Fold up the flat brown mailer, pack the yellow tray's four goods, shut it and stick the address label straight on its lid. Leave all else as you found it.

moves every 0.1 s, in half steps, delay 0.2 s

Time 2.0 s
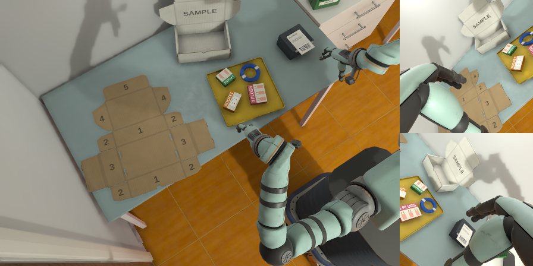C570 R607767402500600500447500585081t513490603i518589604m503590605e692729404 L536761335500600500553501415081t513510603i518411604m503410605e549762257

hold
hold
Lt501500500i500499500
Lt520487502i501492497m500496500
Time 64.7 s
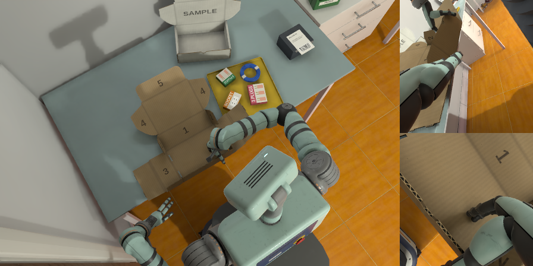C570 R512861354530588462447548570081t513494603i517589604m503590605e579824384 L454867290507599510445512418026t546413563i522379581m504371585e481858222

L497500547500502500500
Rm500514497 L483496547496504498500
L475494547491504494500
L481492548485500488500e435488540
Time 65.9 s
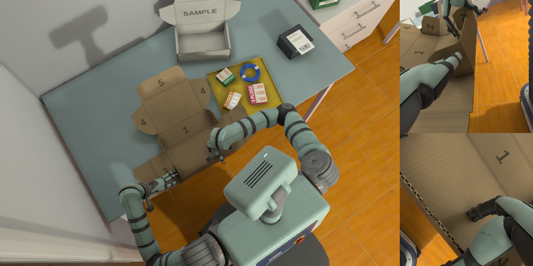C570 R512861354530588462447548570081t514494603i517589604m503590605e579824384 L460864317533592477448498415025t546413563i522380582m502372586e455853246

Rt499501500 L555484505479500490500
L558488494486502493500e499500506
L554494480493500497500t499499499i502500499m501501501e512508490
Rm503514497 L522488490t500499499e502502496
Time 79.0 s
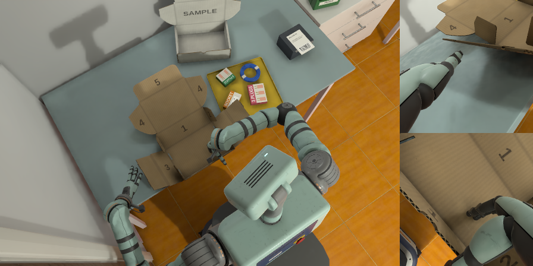C570 R513861353529588462447548570081t513489603i517589604m503595604e579824384 L433861320533593514521507403025t547413562i522382584m504369584e450845227

R499512503488500493500m501503500
R498510504484500489500t500507502i500496501m500496501
R496510505482500490500t500514503i500496501
R499508503483500492500t500521504i500492502m500495502
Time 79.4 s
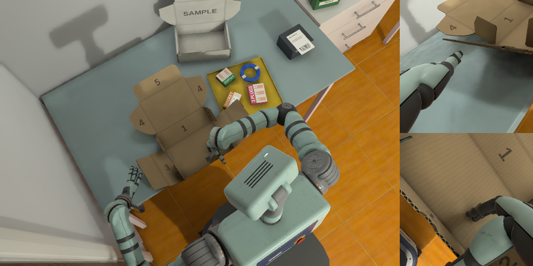C570 R512861354531587460448550569081t513489603i517587605m503590604e579824384 L433861320533593514521507403025t547413562i522382584m504369584e450845227

R503508498t501519503i500495502
Rt501510502i500499501m501500502
Rt500503500i500503499
Rt500501500i500504499m500504500
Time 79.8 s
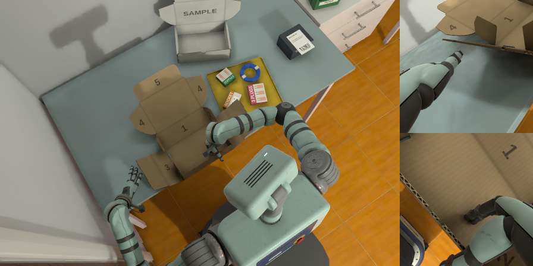C570 R511861355533583455449556565069t513501605i517581607m503583605e578823384 L433861320533593514521507403025t547413562i522382584m504369584e450845227

Rt500499500i500505499m500505500 Le509512511
Rt500498500i500506499 Le530534531
Rm500506500 Le543548548
Ri501506498 Le547548558
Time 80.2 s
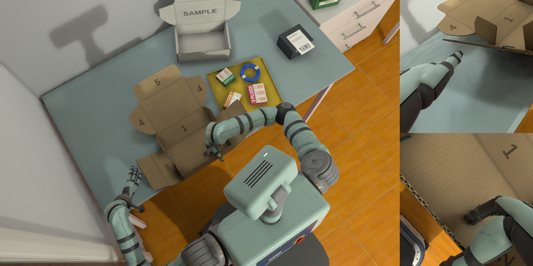C570 R511861355534583455449556565071t513498605i517581607m503583606e578823384 L432861319533593514521507403025t547413562i522382584m504369584e451846228

Rt500501500 Le547542562
Rt501500500 Le540532558
Ri501506499
hold
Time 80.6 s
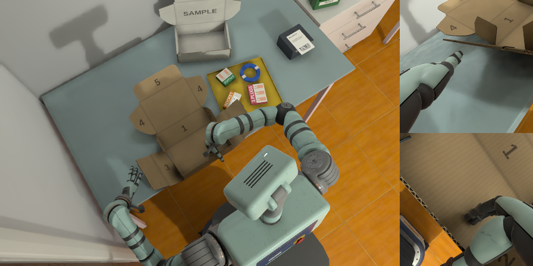C570 R511861355533583455449556565074t512496605i517582606m503583606e578824384 L433861319534593515521508403025t547413562i522382584m504369584e461856240

Rt500501500
hold
hold
hold
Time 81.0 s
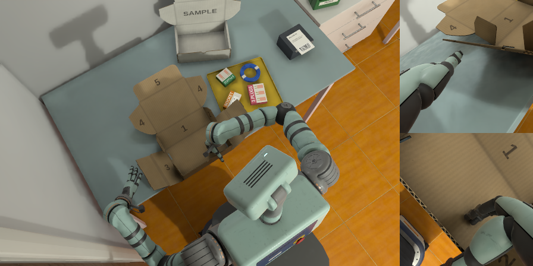C570 R511861355533583455449556565074t513495604i517581607m503583606e578824384 L433861319534593514521507403025t547413562i522382584m504369584e463858243

Lt502501500i500498498
Lt514513508i499505505m500505506
Lt518536523i498514512m500518515
Lt503561536i497522516m500530518
Lt469575535i497521513m500531513
Lt450565520m499520507
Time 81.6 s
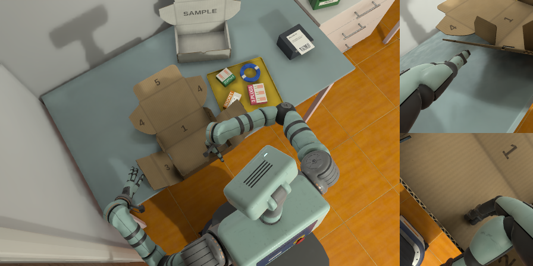C570 R511861355533583455449556565074t513495604i517581607m503583606e578824384 L433861319533593514521507403031t560425571i521387590m504376591e463858243

Li499507504m499512503
Lt482517499i500506503m500506501
Lt492508498i500504502
Li500502501
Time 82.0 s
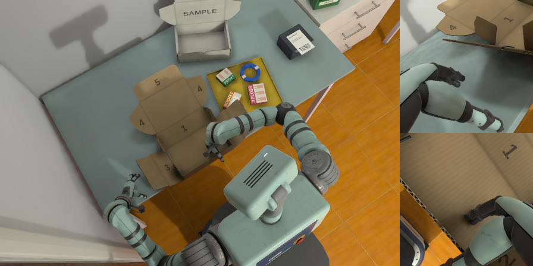C570 R511861355533583455449556565074t513495604i517581607m503583606e578824384 L433861319533593514521507403081t521503606i518407603m503407605e463858243

L496496519500496493500t496503499e496500524
R503510498 L483494559501488480500e485496557
R502512499 L472494589503484472500e475490578
L470494598504482469500e474484586
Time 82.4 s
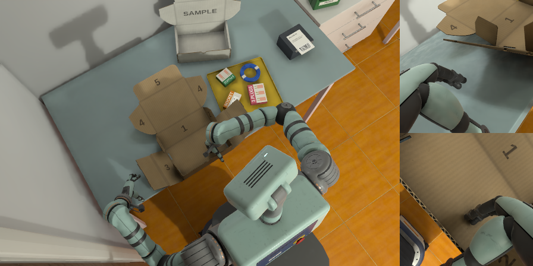C570 R511861355533583455449556566074t513495604i517581607m503583606e578824384 L432861321535592515522507403081t514510603i518411604m504410605e463858245

L472492597504482469500e479482582
Ri501508498 L478494588502484470500e482478576
L489498571502492470500e485478562
L506500546502506470500e486480545
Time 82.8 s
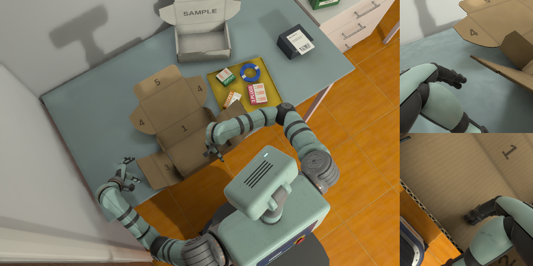C570 R511861355533583455449556566074t513494604i517580607m503582606e578824384 L427859341554581522535502406081t513511603i518411604m504410605e457854263

L518504529501514468500
L521508522501516468500
L523508521503518467500
L524506523504518469500
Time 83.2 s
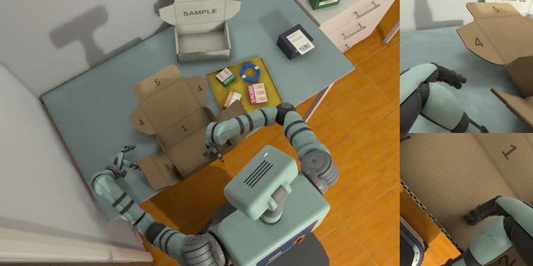C570 R511861355533583455449556566074t513494604i517580607m503582606e578824384 L428860353572566521532494406081t513511603i518411604m504410605e454850273

L527508523500518471500
L530508524499514472500
L535510525495510474500
L543512529491504479500
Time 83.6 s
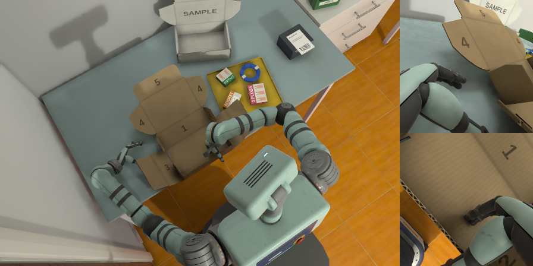C570 R511861355533583455449556566074t513494604i517580607m503582606e578824384 L434861357588546510517490402081t513511603i518411604m504410605e451845280

L547508532486500485500
L545500528480502484500
L540492522476502482500
L536486515475500483500
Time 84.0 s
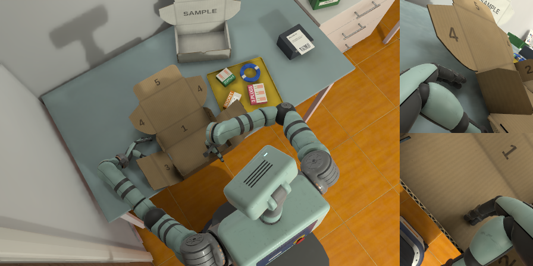C570 R511861355533583455449556566074t513494604i517580607m503582606e578824384 L443863363595531504510481402081t513511603i518411604m504410605e453843286

L531478504480496487500e517512496
L527468487488488496500t501499500
L527462475492484498500
L528464470488484496500t502500500
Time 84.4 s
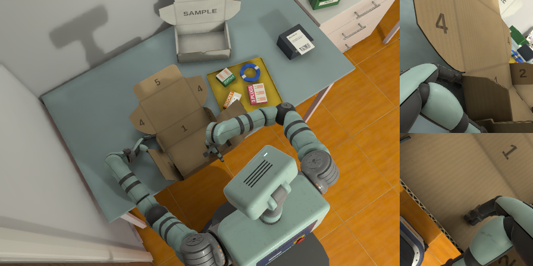C570 R511861355533583455449556566074t513494604i517580607m503582606e578824384 L450860366598520499507464407081t511511603i518410604m504410605e455844288

L528468470483484492500t503501500i500502501
L529472472481484489500
L527476475479484490500
L520482483484484494500i500503501
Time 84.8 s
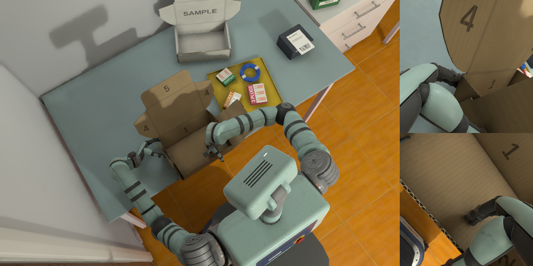C570 R511861355533583455449556566074t513494604i517580607m503581606e578824384 L456853361598518510518455413081t512510603i518409604m504410605e459852277

L517488489490486499500m500504501
L516492495495486503500m500506502e520512490
L516494499495484508500m500508502e525514491
L518496502495480510500m500509502e527514490
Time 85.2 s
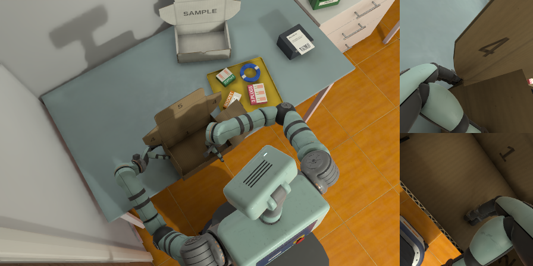C570 R511861355533583455449556566073t513494604i517579607m503581606e578824384 L460849357596516521526444422081t513510603i518411604m503405604e461855269

L518498502493478512500m500510502e527514490
L517500504496480512500m500510502
L518504505498482511500m501511502
L518506505498484511500t503500500
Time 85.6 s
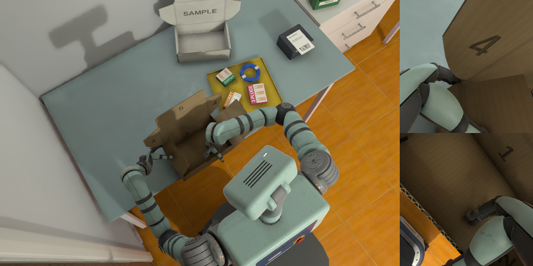C570 R511861355533583455449556566073t513494604i517579607m503581606e578824384 L462849357591524535542443429081t512510603i518412604m503406604e466858267

L518508505498486508500i499500500m500511502e516508487
L515512505502486506500t503499500i499500500e514508481
L514514503507488503500t502497500m499510502e523510480
L514516503510490501500t501496501e527512480
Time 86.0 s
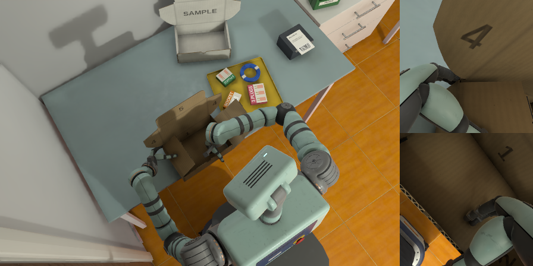C570 R511861355533583455449556565073t512494604i517579607m503581606e578824384 L464850357584531545555446436081t513512603i518411604m505409605e470860264

L511518502511490498500e527512480
L507518503509490496500t500496501m497508501e527510480
L507516503508490495500t501495501m497507501e526508481
L506516501507490493500t499494501e524508482
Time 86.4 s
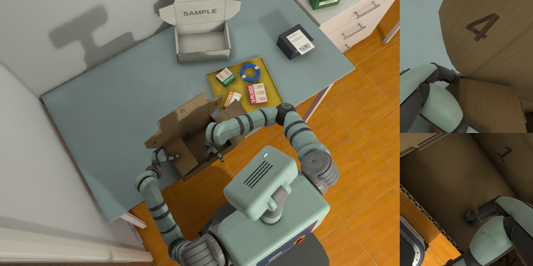C570 R511861355533583455449556565073t512494604i517579607m503581606e578824384 L465853358579528555561452437081t516511602i518411604m506412605e475862259

L504518502507490493500t498494501m496505501e520506483
L505516504504490495500t497495501i498502500m496504501e515504486
L505514504502490499500t496496500m496503500e510504489
L506510506498492501500t496497500m496503500e507502493
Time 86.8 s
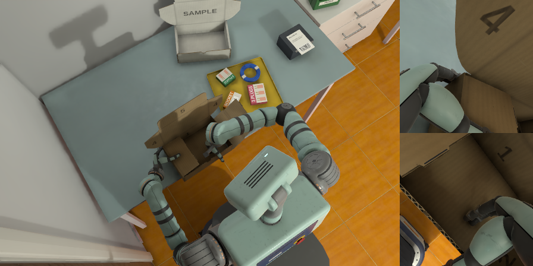C570 R511861355533583455449556565073t512494604i517579607m503581606e578824384 L465855358576520562563454438081t517509603i519410604m505414606e479863255

L504508507497494502500t495497500i499503501m496502500e503500498
L503508505i499504501m497501500e502500499
R503510498 Lt496498500i499505501
Lt496498500i499506502m498500501
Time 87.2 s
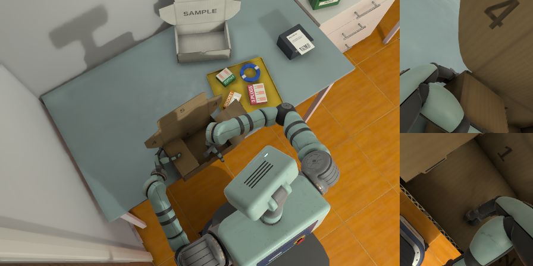C570 R511861355533583455449556565073t512494604i517579607m503581606e578824384 L465856359572519567567455441081t515507603i517412604m503414606e481864253

Li500506502m499500500
Lt496498500i500507502m499499500
Li499508502m500499500
Li499508502
